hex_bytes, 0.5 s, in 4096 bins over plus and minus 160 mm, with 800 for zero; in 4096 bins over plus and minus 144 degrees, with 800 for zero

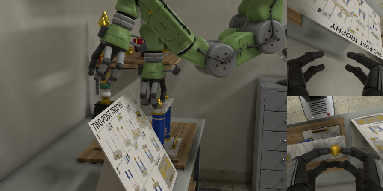R 34 319 1435, 0 100 0, -34 0 -94, 21, tips 19 -18 130, 18 19 131, -18 6 130, -18 -6 130. L -116 187 1164, -38 92 -12, 31 1 -95, 54, tips 18 35 134, 18 -35 134, -18 -34 134, -18 35 134. Base. Camera 1270, 0 19 98, 100 0 0

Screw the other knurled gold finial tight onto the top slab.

8837348027FE7FDB70F3680080080080080080080080080080080080080080080080080080091E800800800800800800800800800800800800800800800
